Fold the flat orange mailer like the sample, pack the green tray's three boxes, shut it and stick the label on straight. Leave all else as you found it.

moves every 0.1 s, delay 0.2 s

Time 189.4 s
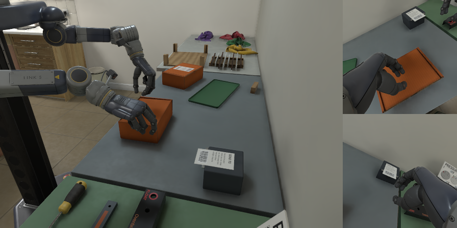C529 R480594397540592501585463463020t515529624i524564626m506565626r490540566l478539559e364549374 L468594473473593474408484536018t515470625i524436625m506436625r490460566l479461559e430556569

R499496451490506494500e491514498 L518500493496503501500
R500496459491505494500e494511499 L515499493497502500500
R500497471493504496500e497508500 L511499496498501500500
R499497482496503497500 L506499498498501500500
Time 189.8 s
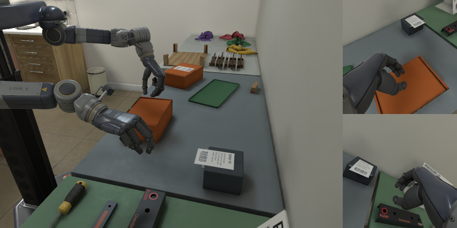C529 R480592372548586482577449462020t515529624i524564626m506565626r490540566l478539559e358554372 L477594469471591469410485541018t515470625i524436625m506436625r490460566l479461559e431559564

R499497492498501498500 L502499500
hold
hold
hold
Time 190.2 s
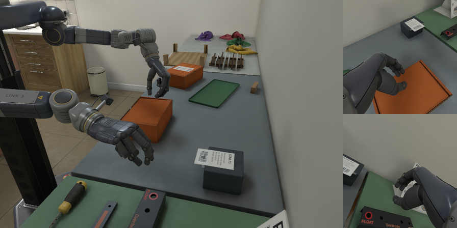C529 R481591362551582474573443463020t515529624i524564626m506565626r490540566l478539559e357557372 L481594467470590467410486542018t515470625i524436625m506436625r490460566l479461559e431559562

hold
hold
R499499502
R500499503
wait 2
